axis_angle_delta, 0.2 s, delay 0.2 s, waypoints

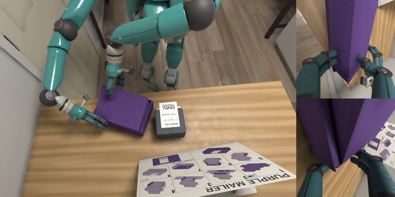R 654 -84 47, 6 76 -65, 6 65 76, 22, tips 0 -20 145, 12 20 147, -12 19 147. L 508 -60 114, 46 -3 -89, 89 -3 46, 47, tips 0 36 145, 12 -29 146, -12 -28 146. Base. Camera 809 241 789, -40 -20 -89, -30 95 -8

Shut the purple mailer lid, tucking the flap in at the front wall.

right position: 0.0 0.0 0.0; rotation: -0.32 -0.56 0.77 0.2; gripper: 2.2; thumb: 0.0 0.0 0.0; index: 0.0 -0.1 0.0; middle: 0.0 0.0 0.0
left position: 0.2 0.1 -0.4; rotation: 0.27 0.96 -0.02 1.6; gripper: 3.2; thumb: 0.0 -1.2 -0.1; index: 0.0 0.4 0.0; middle: 0.0 0.4 -0.1
base: 0.0 0.0 0.0
